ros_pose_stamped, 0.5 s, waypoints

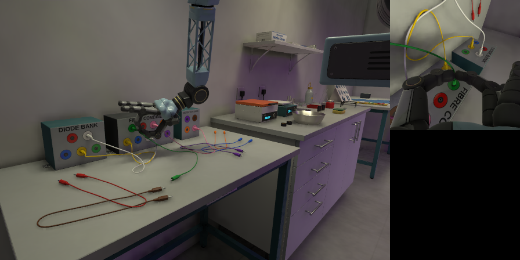R 815 155 105, 48 69 -55, 6 59 80, 0, tips 0 -13 158, 30 124 157, 0 9 160, -30 121 160. Camera 68 702 330, 62 -74 -24, -76 -65 2
pose: {position: {x: 0.8146, y: 0.1552, z: 0.1049}, orientation: {x: 0.137, y: 0.869, z: 0.429, w: 0.206}}
gripper: {position: 0.0000}
thumb: {thumb_x: 0.0000, thumb_y: -0.0125, thumb_z: 0.1580}
index: {index_x: 0.0303, index_y: 0.1245, index_z: 0.1571}
middle: {middle_x: 0.0000, middle_y: 0.0086, middle_z: 0.1602}
ring: {ring_x: -0.0303, ring_y: 0.1213, ring_z: 0.1601}

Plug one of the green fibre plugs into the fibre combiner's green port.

pose: {position: {x: 0.8309, y: 0.1546, z: 0.1052}, orientation: {x: 0.137, y: 0.869, z: 0.429, w: 0.206}}
thumb: {thumb_x: 0.0000, thumb_y: -0.0044, thumb_z: 0.1546}
index: {index_x: 0.0303, index_y: 0.1226, index_z: 0.1586}
middle: {middle_x: 0.0000, middle_y: -0.0033, middle_z: 0.1541}
ring: {ring_x: -0.0303, ring_y: 0.1234, ring_z: 0.1580}
